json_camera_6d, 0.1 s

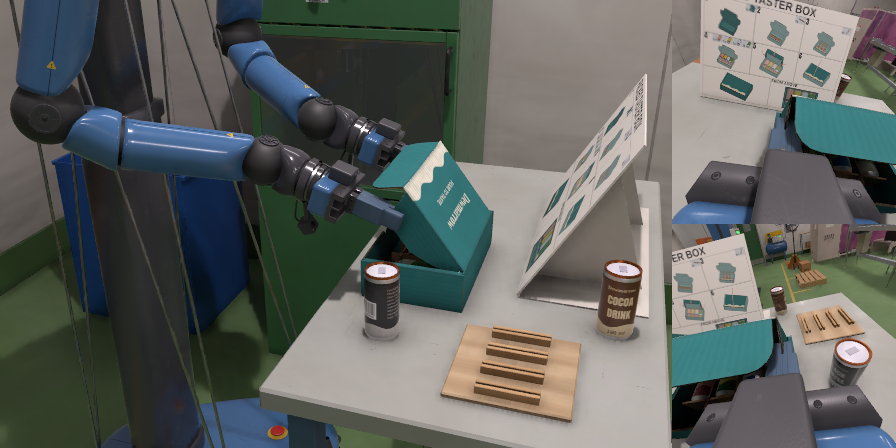R 88 -8 1112, 89 41 -20, -37 41 -83, 2. L 168 -98 1299, 90 40 -18, -35 40 -85, 2. Base. Camera 1447, -2 -91 -42
{"right": {"position": [0.088, -0.008, 1.112], "rotation": [0.257, -0.818, -0.515, -0.372, 0.409, -0.834], "gripper": 0.002}, "left": {"position": [0.168, -0.098, 1.299], "rotation": [0.273, -0.825, -0.495, -0.346, 0.396, -0.851], "gripper": 0.002}, "base": [0.000, 0.000, 0.000]}

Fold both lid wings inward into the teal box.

{"right": {"position": [0.080, 0.003, 1.120], "rotation": [0.141, -0.862, -0.487, -0.378, 0.408, -0.831], "gripper": 0.000}, "left": {"position": [0.160, -0.086, 1.310], "rotation": [0.153, -0.874, -0.461, -0.342, 0.391, -0.854], "gripper": 0.000}, "base": [0.000, 0.000, 0.000]}
